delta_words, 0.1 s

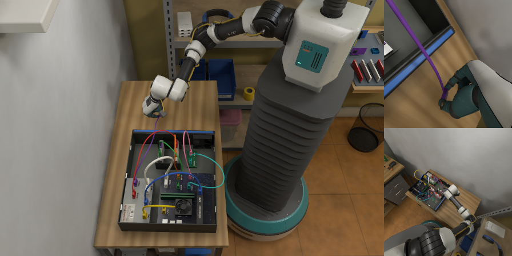R -148 1124 900, 34 90 28, -93 37 -6, 10, tips 15 29 124, 15 62 125, 7 45 62, -10 43 56, -22 42 51. Base. Camera 1215, 0 81 59, 100 0 0

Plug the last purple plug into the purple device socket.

R left 3 up 13 near 11 tipnear 3 ccw 7 tipright 6 close 10t502523492i504478491m500500500r500500500l501499501 B500500500
